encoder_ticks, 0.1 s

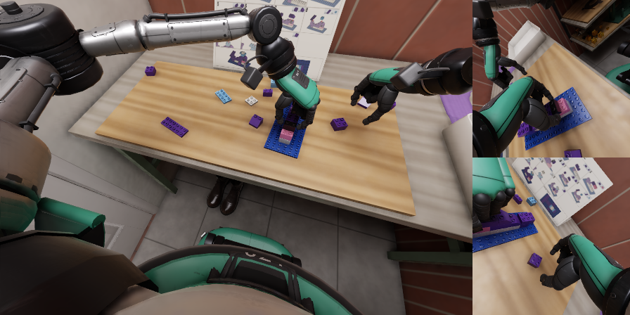R joints 45 52 -29 118 55 -78 19, 520 -197 95, 1 0 -100, 92 39 1, 32, tips 16 15 124, 15 79 125, 6 43 74, -10 40 66, -22 39 60. L joints 97 33 -91 100 108 -57 -38, 450 -31 83, 2 1 -100, 14 99 2, 21, tips 14 -21 124, 15 -70 125, 6 -45 63, -10 -43 56, -22 -41 51. Torso joints 211. Base. Camera 140 19 421, 46 16 -87, 25 -97 -4
2565,2644,1712,3387,2671,1155,2266,32,16,15,124,15,79,125,6,43,74,-10,40,66,-22,39,60,3151,2425,1011,3180,3278,1394,1611,21,14,-21,124,15,-70,125,6,-45,63,-10,-43,56,-22,-41,51,211,0,0,2048

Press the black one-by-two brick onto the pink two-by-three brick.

2564,2643,1712,3387,2671,1156,2266,32,16,15,124,15,79,125,6,43,74,-10,40,66,-21,39,60,3162,2427,1025,3168,3290,1376,1611,32,14,-14,124,15,-80,125,6,-43,70,-10,-41,62,-21,-40,55,211,0,0,2048
